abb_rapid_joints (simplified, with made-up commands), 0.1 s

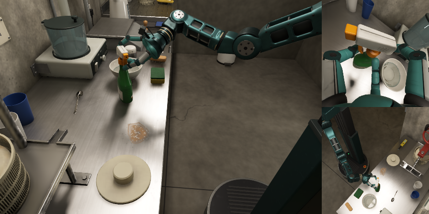R joints -67 48 55 65 -84 41, 187 680 1065, -15 84 -53, 99 16 -4, 52, tips 0 -48 152, 44 25 152, -3 2 139. Torso joints 723. Camera -531 509 1451, 77 4 -64, 7 -100 2
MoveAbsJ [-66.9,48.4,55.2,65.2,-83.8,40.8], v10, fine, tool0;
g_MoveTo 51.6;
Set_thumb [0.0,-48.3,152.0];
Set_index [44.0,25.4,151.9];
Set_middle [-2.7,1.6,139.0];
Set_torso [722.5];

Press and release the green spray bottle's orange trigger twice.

MoveAbsJ [-66.8,48.6,54.7,65.3,-83.8,40.7], v20, fine, tool0;
g_MoveTo 36.6;
Set_thumb [0.0,-18.3,144.5];
Set_index [4.1,2.9,137.9];
Set_middle [-4.8,3.1,142.4];
